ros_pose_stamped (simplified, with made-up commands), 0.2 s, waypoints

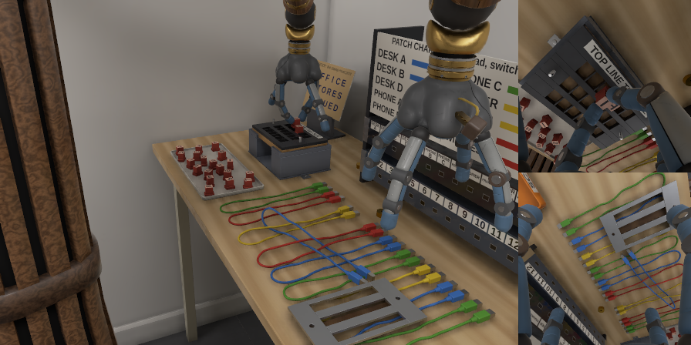R 359 -498 216, 0 0 -100, 0 100 0, 195, tips 0 -110 179, 109 0 179, 0 109 179, -109 0 179. L 692 80 127, -1 0 -100, 97 -25 -1, 15, tips 0 17 179, 137 0 165, 0 -17 179, -137 0 165. Camera -273 -792 550, 62 66 -42, 73 -69 0
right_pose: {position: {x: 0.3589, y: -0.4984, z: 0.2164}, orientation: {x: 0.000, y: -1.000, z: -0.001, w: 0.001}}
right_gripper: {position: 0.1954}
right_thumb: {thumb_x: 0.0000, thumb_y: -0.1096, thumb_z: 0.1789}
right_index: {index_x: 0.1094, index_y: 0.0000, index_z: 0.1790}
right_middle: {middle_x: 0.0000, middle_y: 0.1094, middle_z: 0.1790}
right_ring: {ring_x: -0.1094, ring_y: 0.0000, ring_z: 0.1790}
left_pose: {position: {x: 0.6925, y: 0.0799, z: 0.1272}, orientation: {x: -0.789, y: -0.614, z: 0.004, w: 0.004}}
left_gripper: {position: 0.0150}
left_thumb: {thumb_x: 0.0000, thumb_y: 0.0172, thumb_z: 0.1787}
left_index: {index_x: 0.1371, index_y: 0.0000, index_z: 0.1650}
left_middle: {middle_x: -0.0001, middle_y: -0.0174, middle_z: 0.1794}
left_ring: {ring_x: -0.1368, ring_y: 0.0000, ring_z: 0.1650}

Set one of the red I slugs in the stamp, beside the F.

right_pose: {position: {x: 0.3588, y: -0.4985, z: 0.2165}, orientation: {x: 0.000, y: -1.000, z: 0.000, w: 0.000}}
left_pose: {position: {x: 0.6937, y: 0.0806, z: 0.1151}, orientation: {x: -0.791, y: -0.612, z: 0.005, w: 0.005}}
left_gripper: {position: 0.0001}
left_thumb: {thumb_x: 0.0000, thumb_y: 0.0151, thumb_z: 0.1776}
left_index: {index_x: 0.1377, index_y: 0.0000, index_z: 0.1644}
left_middle: {middle_x: 0.0000, middle_y: -0.0136, middle_z: 0.1771}
left_ring: {ring_x: -0.1374, ring_y: 0.0000, ring_z: 0.1643}
